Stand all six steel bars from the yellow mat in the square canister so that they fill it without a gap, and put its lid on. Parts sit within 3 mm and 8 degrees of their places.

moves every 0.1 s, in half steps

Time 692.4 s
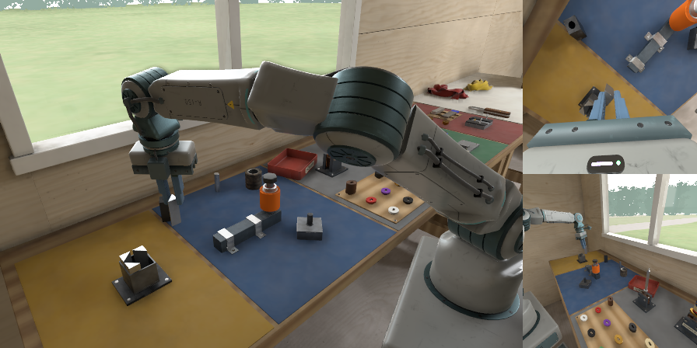C528 R451595397501599514600500493015e527534347

R454508400
R457510403
R459510413
R468506435
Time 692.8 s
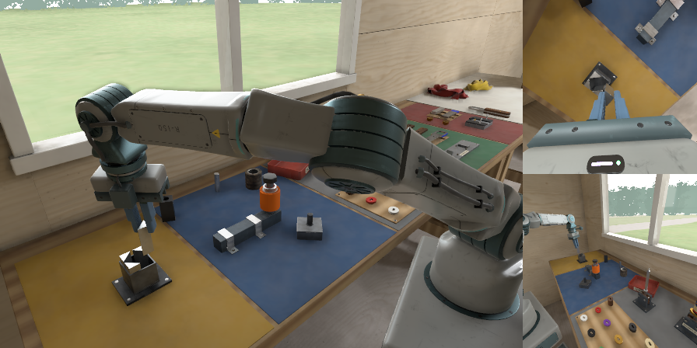C528 R442598378501599514600500493015e525540342

R478506459
R488504480
R497502492
hold
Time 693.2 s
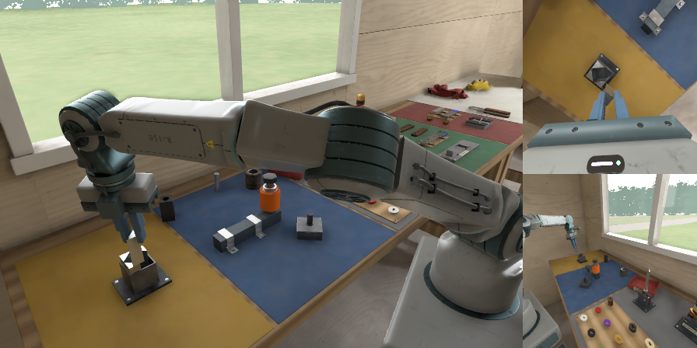C528 R440599373501599514600500493015e524543341

hold
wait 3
R499500513
R499502525
R499506534
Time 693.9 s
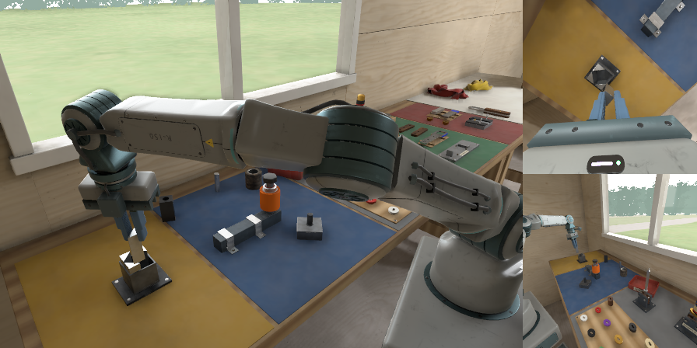C528 R440599376501599514600500493015e523543342

R502510533
R502514527
R501518520
R500522511
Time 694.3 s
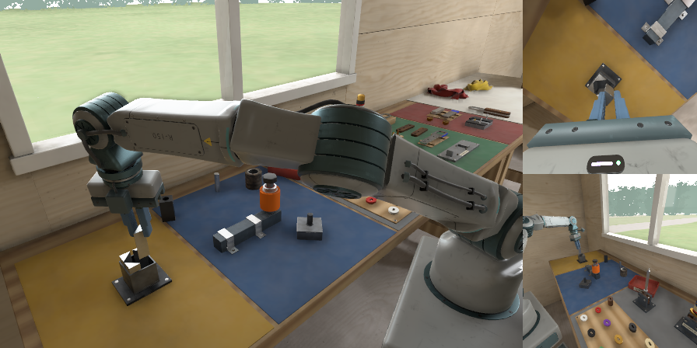C528 R440602382501599514600500493015e522544344

R499524504501500498500
R500530500499500497500
R500538500
R502542501499500497500
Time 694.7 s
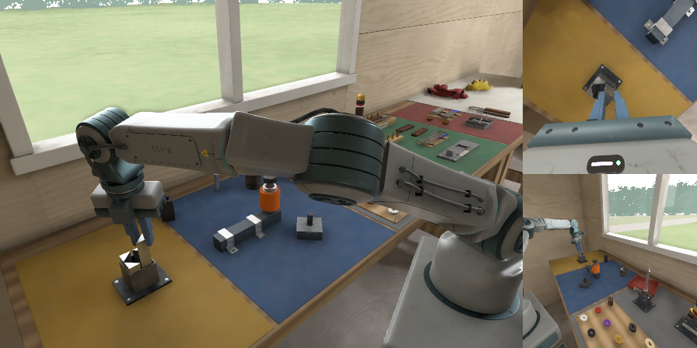C528 R440607382502599514600499493015e521546344

R503542499
R503540499501500498500
R504532500501500498500
R504522500
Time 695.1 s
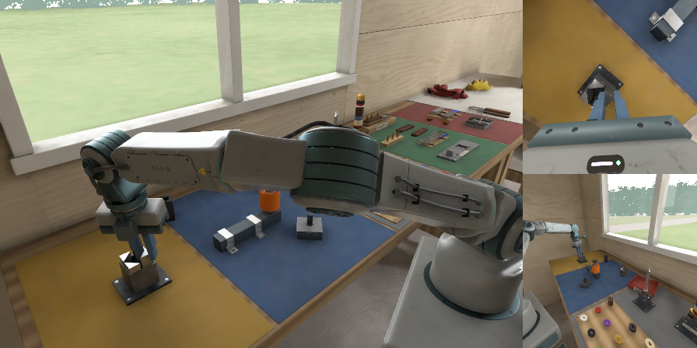C528 R440617382504599514600497493015e519550342

R502512501
R500506500
hold
hold
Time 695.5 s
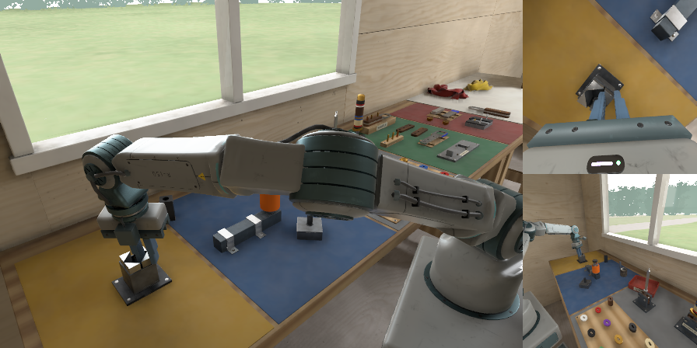C528 R440618382504599514600497493015e519550342

R502500501500500500513
hold
hold
R500500500
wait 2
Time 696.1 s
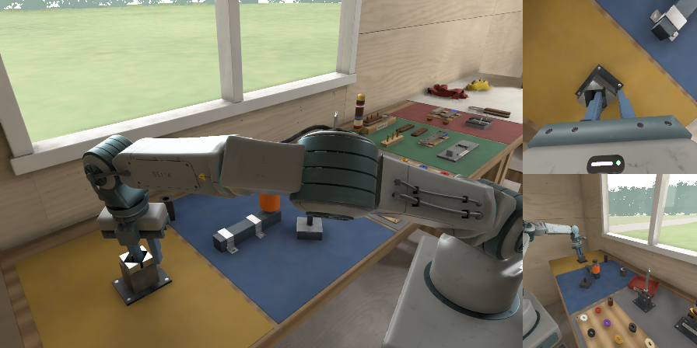C528 R441619382504599514600497493028e519550342

R500484500
R501468503500500500530
R502456518504498500500
R500452537511496500500
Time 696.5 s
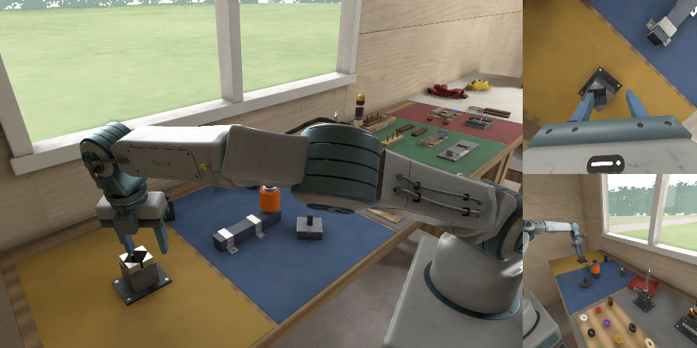C528 R441612384504599516600497494058e520549343

R500448558522490500500
R500446575530486501500
R499454590534484501500
R497464600536484501500e495516491
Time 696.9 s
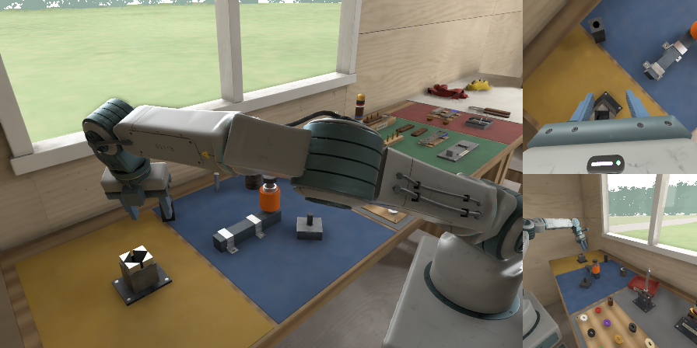C528 R440602401501593536600498503058e520547344

R493480603538484502500e490528487
R490494601539484505500e488540482
R488512601538484507500e484552481
R485524597538484507500
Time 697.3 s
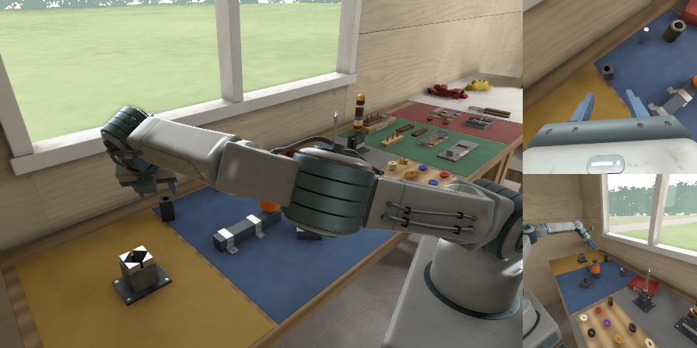C528 R438602422492580560599499515058e517555341

R485534587534484507500
R487540575529486507500
R491538555520492508500
R493532534511496504500
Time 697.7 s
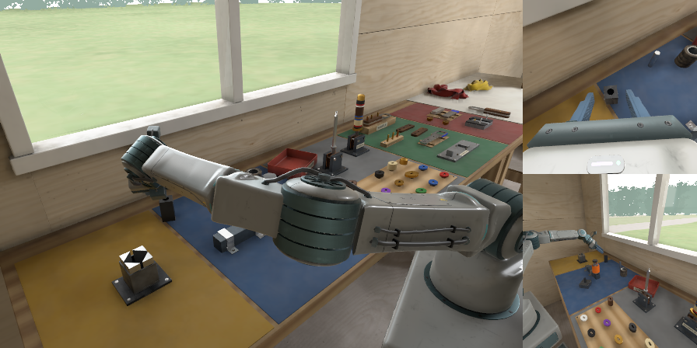C528 R435609436484568572598500522058e514564340

R498520516
R500510506
hold
hold
hold
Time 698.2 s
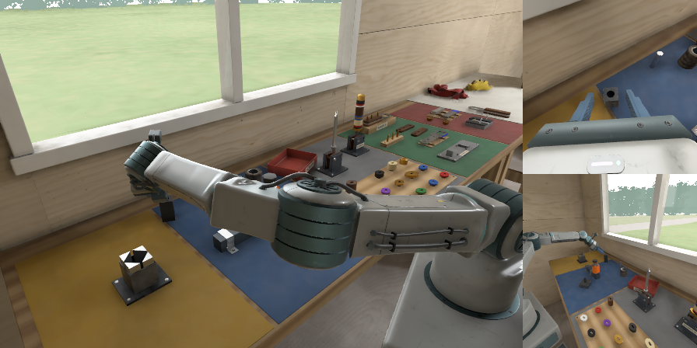C528 R435611437483567572597500523058e513566340

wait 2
R498512510
R497524518500498500500
R495532524
R496528522
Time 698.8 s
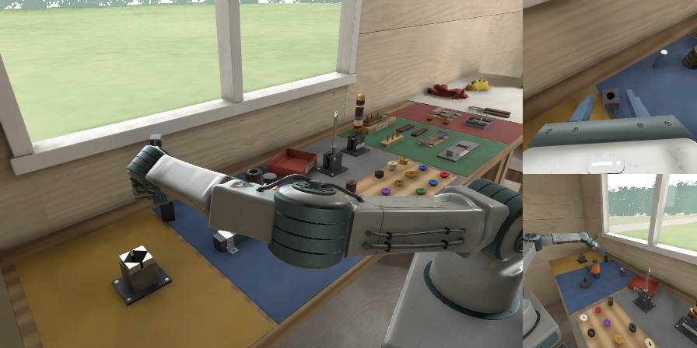C528 R434615440483567572597500524058e512568342

R497522518
R497516512
hold
hold
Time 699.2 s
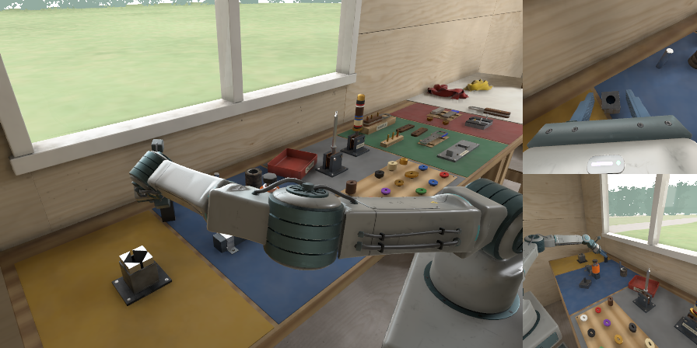C528 R434619443483567572597500524058e511570344

hold
R500500500500498500460
R500500500500498500460
R502500501500500500460
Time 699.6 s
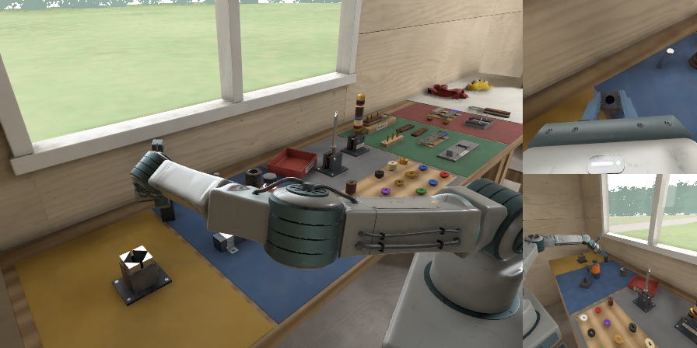C528 R434619443482567572597500524033e511570344

hold
hold
R500500500500500500500
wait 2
R500484500
R501468496500498500500
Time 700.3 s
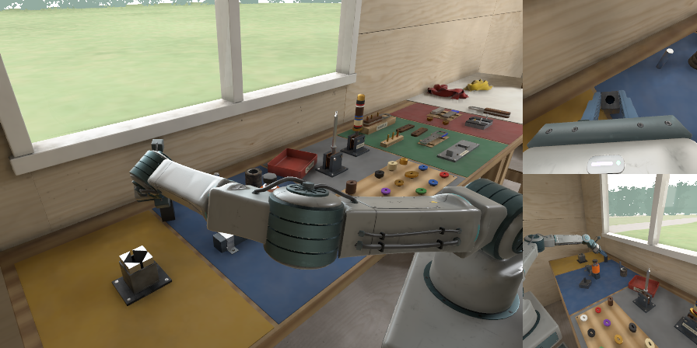C528 R434617442482567572597500524033e511570344

R505448487500490500500
R509438473500482500500
R509438462500472500500
R511444457498464499500
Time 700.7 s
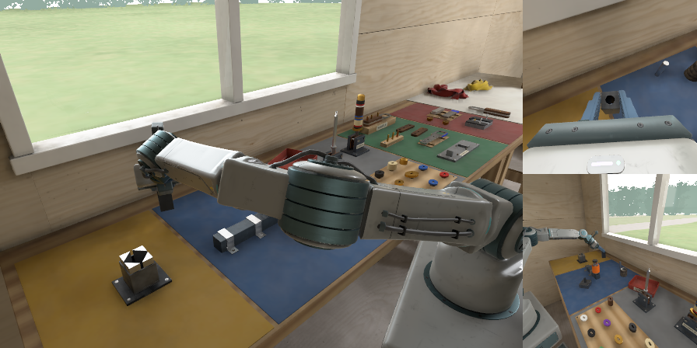C528 R435606437471567568592500539033e516559340

R515450452498460499500
R515454446498460499500
R515460441500460500500e571394505
R517464440500460500500
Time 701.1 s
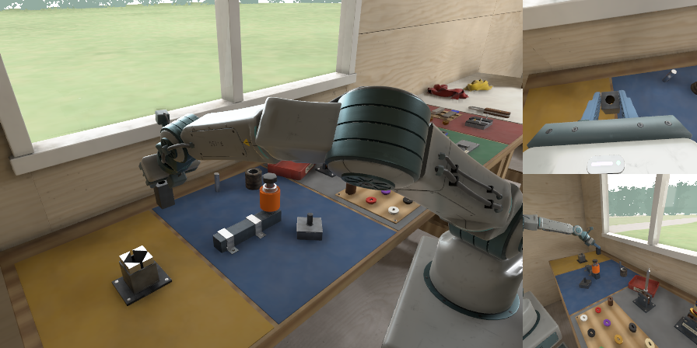C528 R438597425453568557577500564033e529537338

R521470437500460500500
R520476435498460499500
R519482432500460500500
R519486432500458500500e569428553
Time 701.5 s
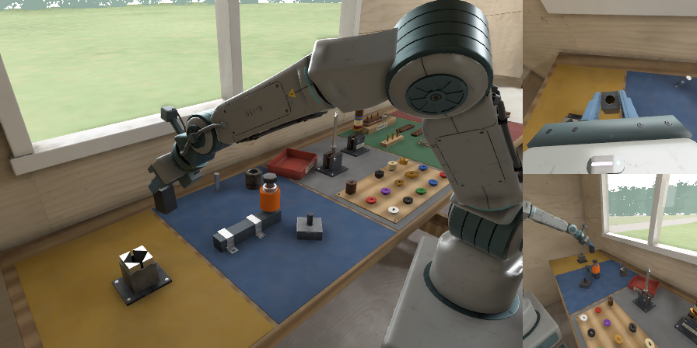C528 R442593412439568541555500583033e545518345

R522492429500458500500
R522496429500460500500
R520500428499460502500
R516504427499460502500
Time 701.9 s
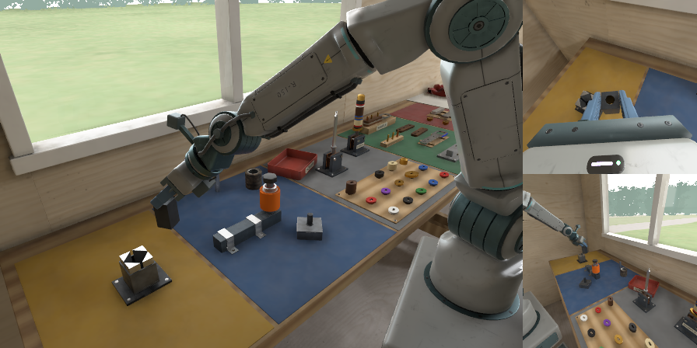C528 R446593396429568521529500596033e558506360

R513506434499464502500
R512508438500468500500
R507508445500476500500
R501510453499486502500
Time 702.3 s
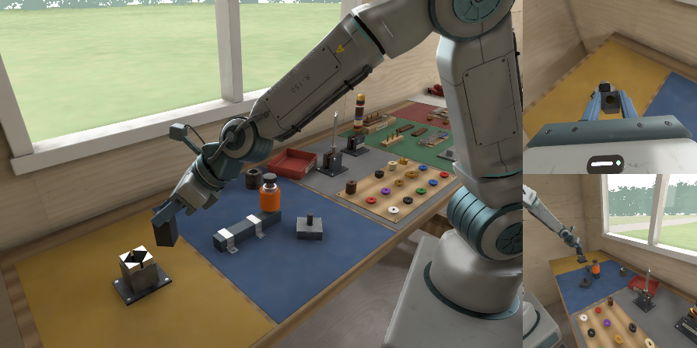C528 R448594384426567507509500600033e563503374

R497510469499492502500
R499506487
R501500498500500500500
hold
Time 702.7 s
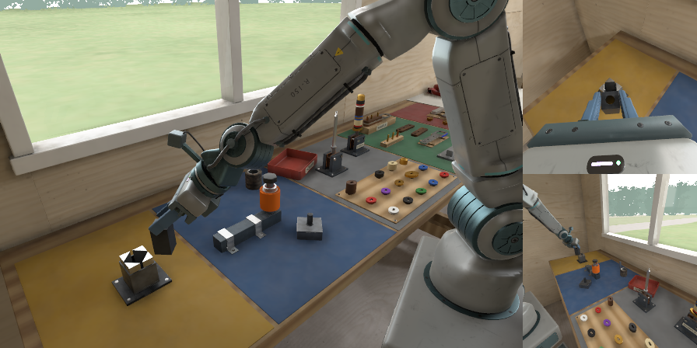C528 R448596381426567505507500600033e562503376

R501498498
hold
hold
R498498499
R482498502
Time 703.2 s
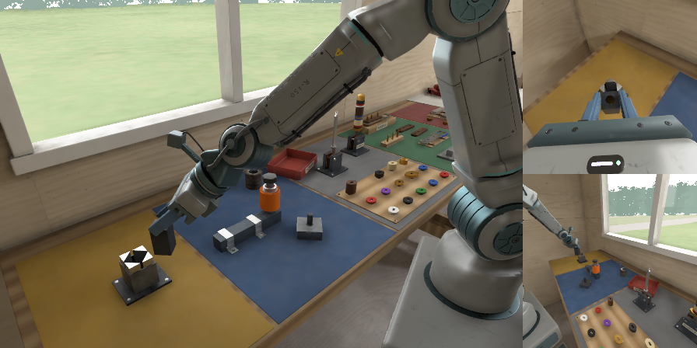C528 R448596381426567505507500600033e562503375

R462500504
R446504506498500499500
R441506507
R448506505
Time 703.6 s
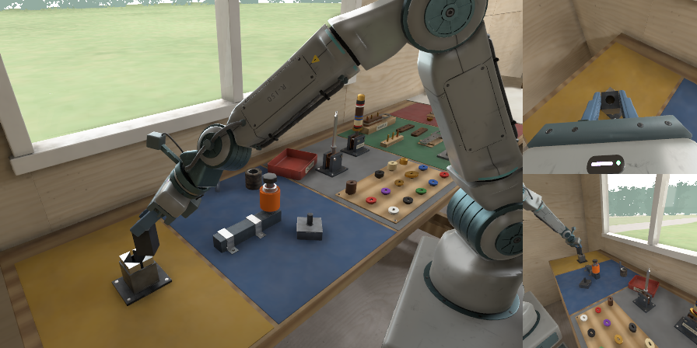C528 R437597382426568505507501600033e553507374

R462508504499500502500
R480510501
R493510501
R500512500
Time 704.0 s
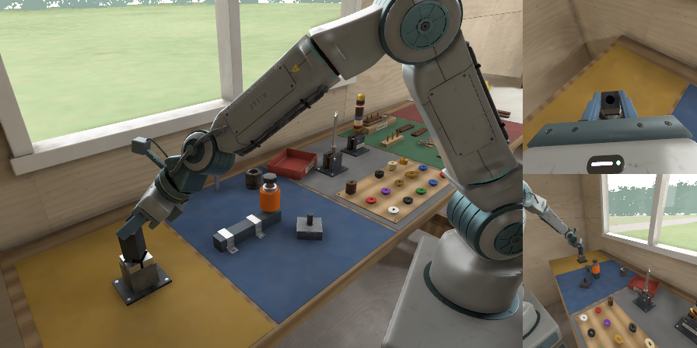C528 R432600383426567504507501600033e548510374

R502514501
R502516501
R502518501
R501518498
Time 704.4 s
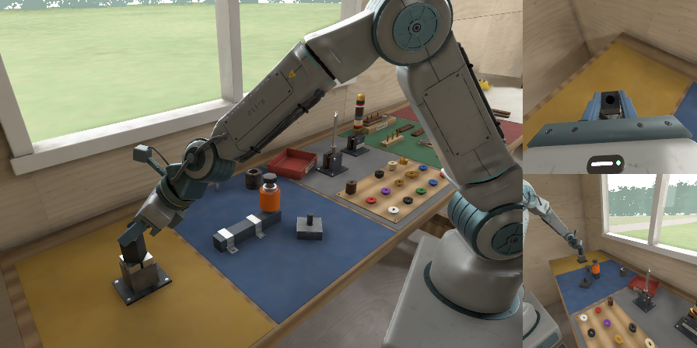C528 R432603383426567504507501600033e546511377

R502516501
hold
hold
hold
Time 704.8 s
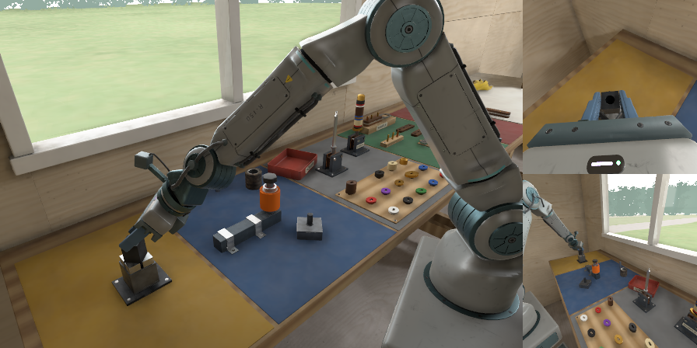C528 R432606383426567504507501600033e545512379

hold
hold
R500506500
R500516500
R500526500
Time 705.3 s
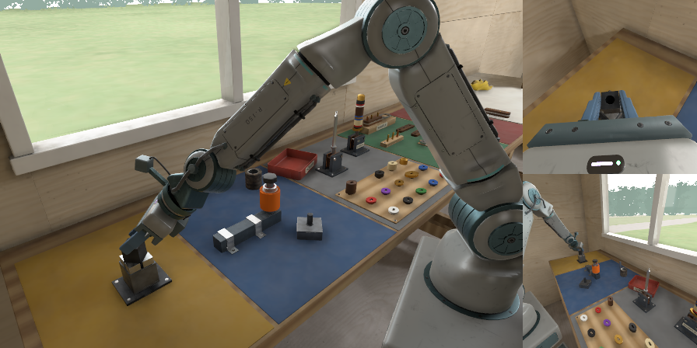C528 R432608383426567504507501600033e544513380

R500528500
R502524501
R502516501
R502508501
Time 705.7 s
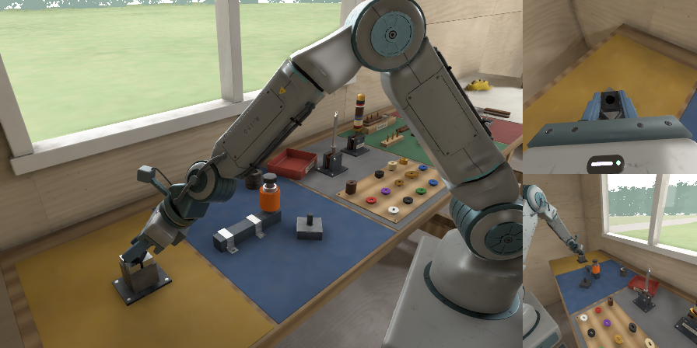C528 R432613383426567504507501600033e542515384

R500506500
R500502500
hold
hold
R499500502500500500513
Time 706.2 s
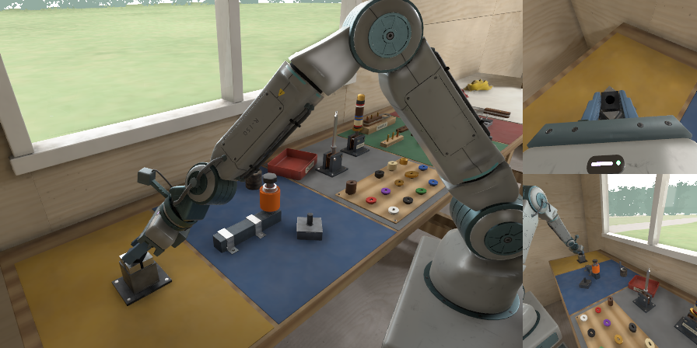C528 R432614383426567504507501600033e541515384

hold
hold
R503502499
hold
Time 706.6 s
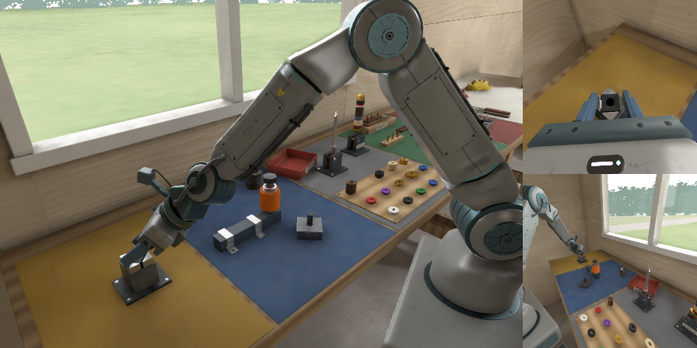C528 R432614383426567504507501600046e541515384

hold
hold
R500484500
R502464505500500500494
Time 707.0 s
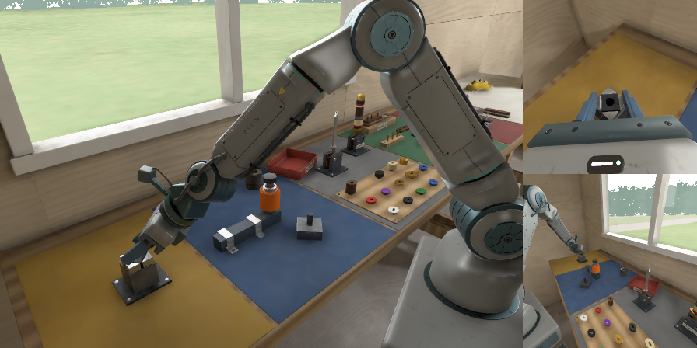C528 R432612383426567504507501600046e542515384

R511440522500500496500
R521430545499498493500
R529436568499496491500
R538452588499496491500
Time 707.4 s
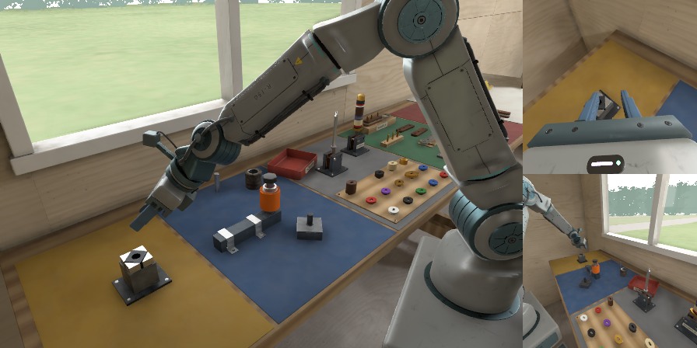C528 R437599393429571503505501600040e550509380

R543466597501496492500
R544472599500496496500
R544480601501496498500
R541490602500496500500
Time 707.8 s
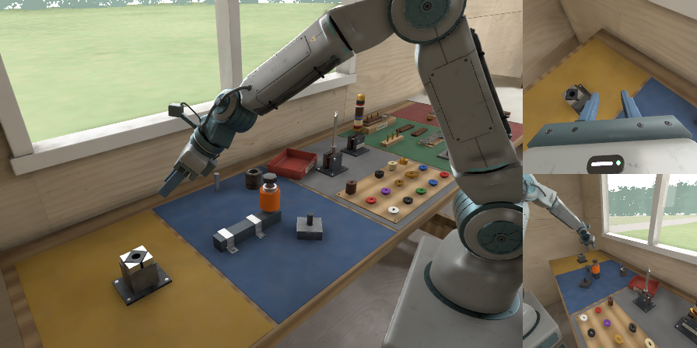C528 R444594412431573501503501600040e558506389

R539500602501496503500
R538512604501496507500
R538522604501496509500
R536526603501496509500
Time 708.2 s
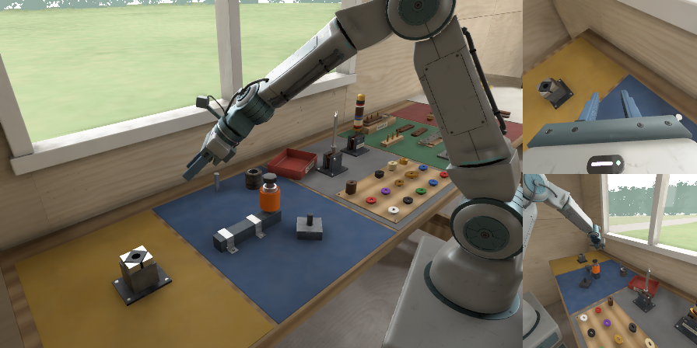C528 R454596436428569500500500600040e563507403

R537528601e518520574
R538532599
R537534601
R536536598
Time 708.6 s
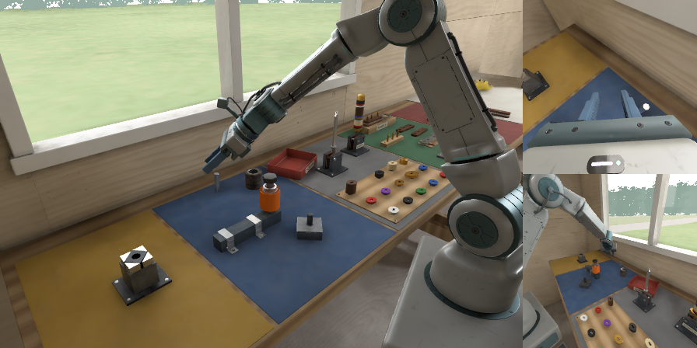C528 R461603457427568499499500600040e565512417

R535538596
R532536588
R521530566
R512520541
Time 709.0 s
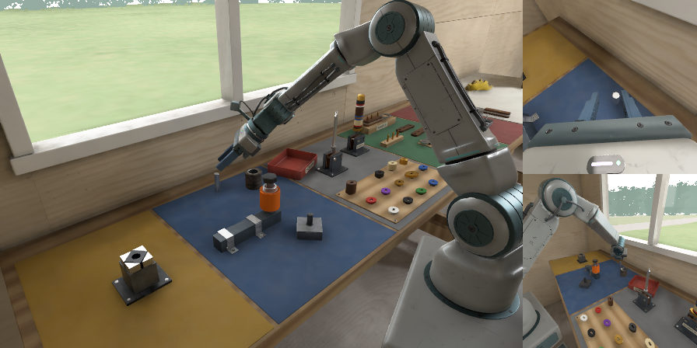C528 R467610473427568499499500600040e566518428

R503510519
R501504507
hold
hold
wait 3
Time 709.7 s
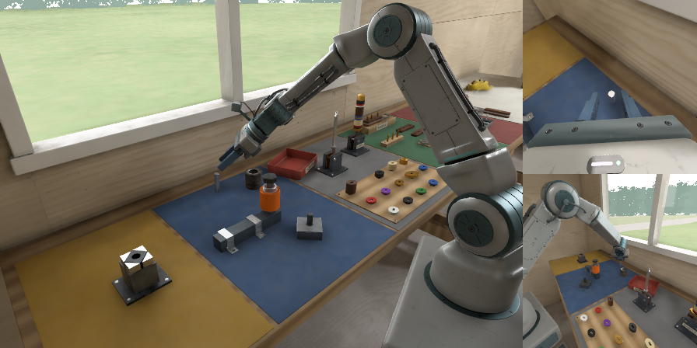C528 R467611475427568499499500600040e565520429

R493512501
R484522502
R478530502
R478528502
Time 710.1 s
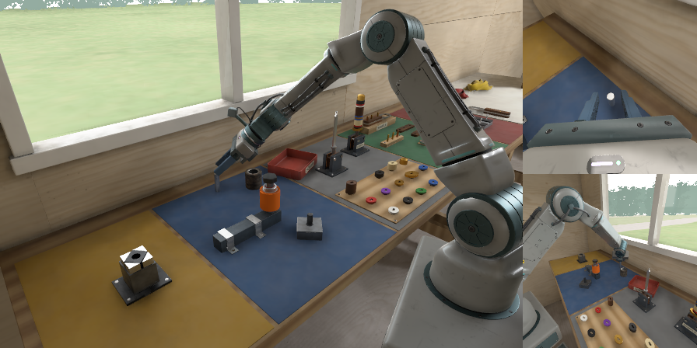C528 R464616475427568499499500600040e563522431

R483522500
R489514500
R496506500
hold
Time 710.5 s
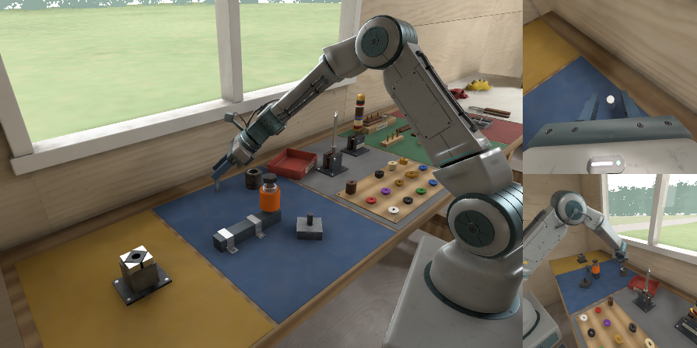C528 R462618475427568499499500600040e561525433

hold
R500500500500500500460
hold
hold
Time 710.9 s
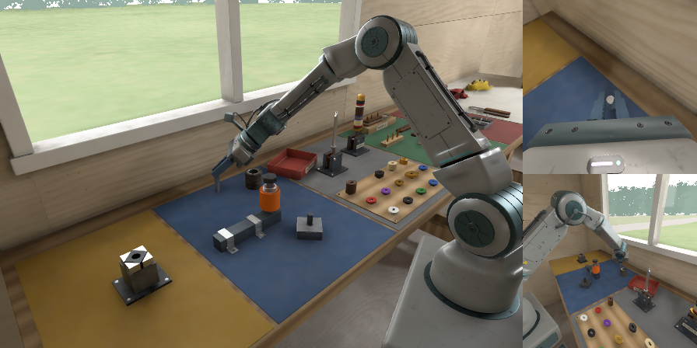C528 R462618475427568499499500600015e561525433

hold
hold
hold
R500488500
R500472496
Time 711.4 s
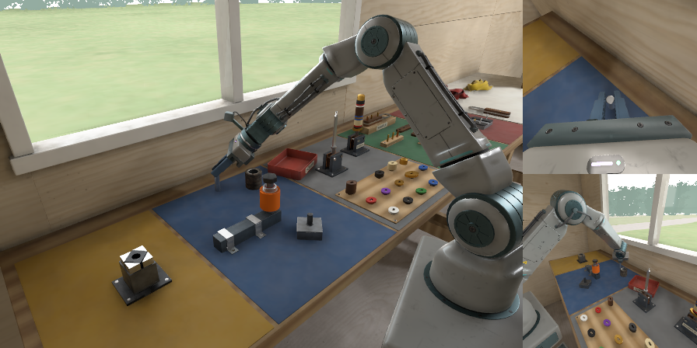C528 R462617476427568499499500600015e561525433

R499456480
R498450461
R497440438
R493434420500502500500
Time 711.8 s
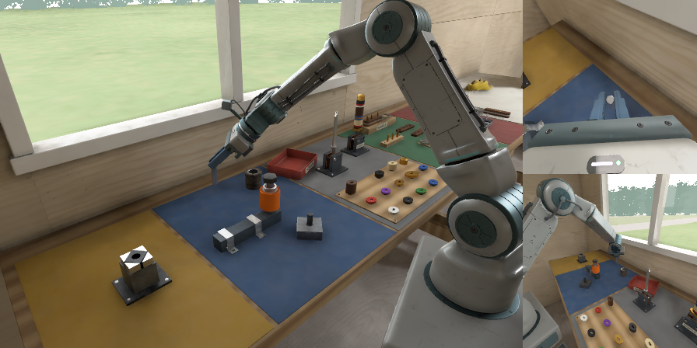C528 R461606466427568499499500600015e563518425

R490434408
R488442405501502498500
R487450402501504498500
R487454398
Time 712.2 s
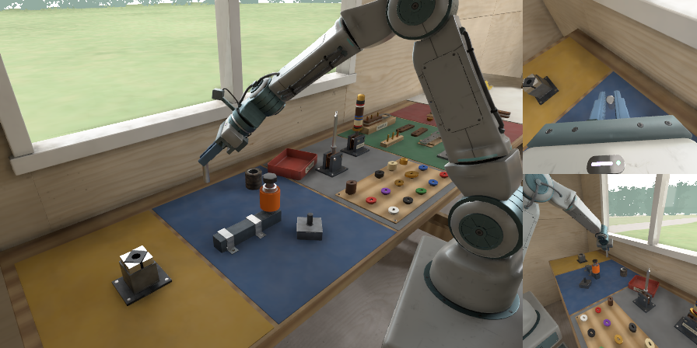C528 R459594446428569501502500600015e566508409

R484460395498502499500
R484468395498502499500
R481478391500504500500
R480486389
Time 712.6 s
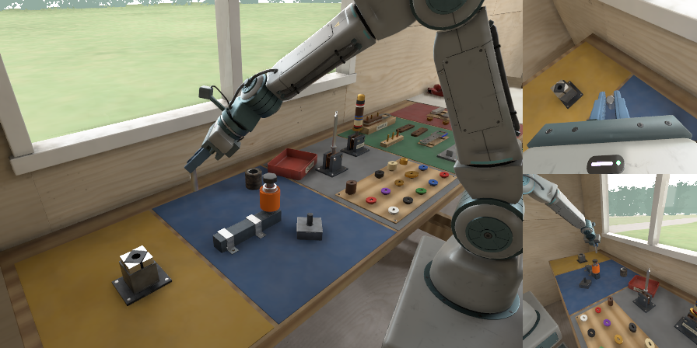C528 R455588423428569503504500600015e568503396

R479496390500504500500
R478502392
R478512392499502502500
R476520393499502502500
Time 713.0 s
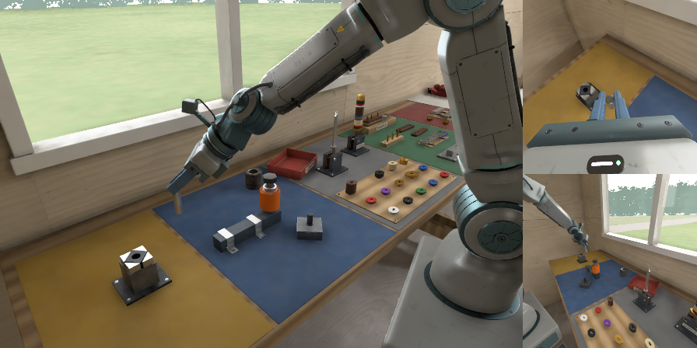C528 R451589400427568504506500600015e567501385

R475530400499504502500
R474532408
R477526433
R480516458
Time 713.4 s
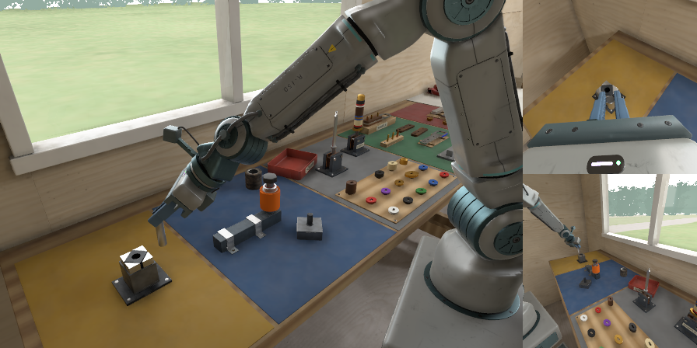C528 R445595383427568505507500600015e561503375

R488508480
hold
R500500500
hold
hold
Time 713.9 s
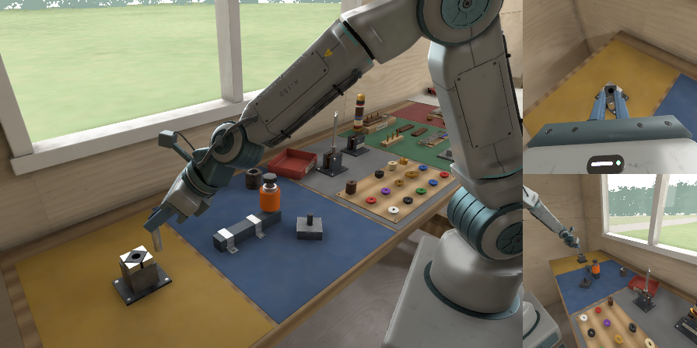C528 R444596382427568505507500600015e559504374

hold
hold
R484502502
R466504504
R452508502
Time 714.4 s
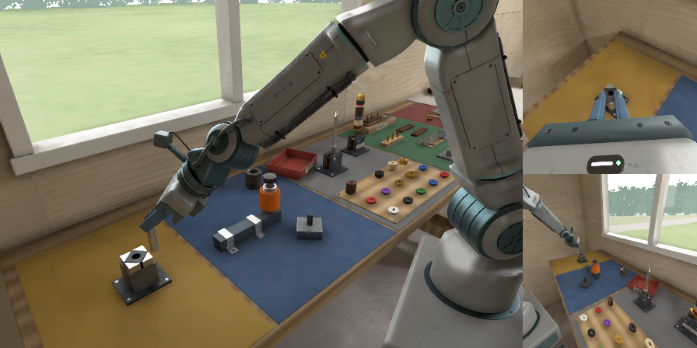C528 R441597382427568505507501600015e556506373

R450510502
R461510502
R473510502502500501500
R487508501
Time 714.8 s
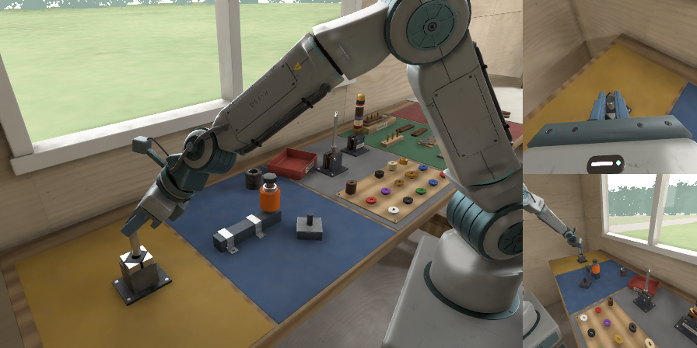C528 R433599382427568505507500600015e549510371

R496510500
R500508500
R502508501
R500508500
